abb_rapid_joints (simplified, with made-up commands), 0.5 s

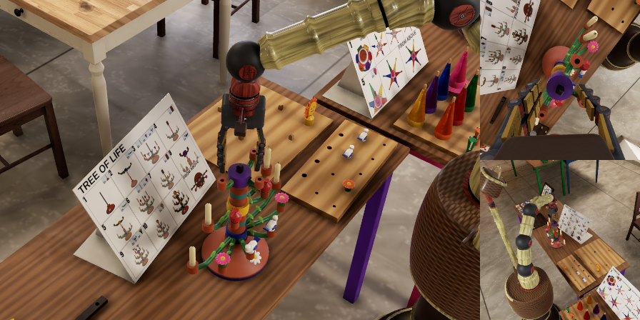R joints -49 20 22 72 0 65 96, 464 500 333, 0 1 -100, -74 -68 0, 65. Torso joints 271. Base. Camera -285 1311 1387, 49 -53 -69, -71 -71 4
MoveAbsJ [-48.8,20.2,22.3,72.0,0.5,64.9,96.1], v10, fine, tool0;
g_MoveTo 65.1;
Set_torso [271.0];
Set_base [0.0,0.0,0.0];

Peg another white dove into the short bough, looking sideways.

MoveAbsJ [-46.1,14.1,21.4,75.4,0.5,68.3,96.2], v150, fine, tool0;
g_MoveTo 36.1;
Set_base [0.1,0.1,0.0];
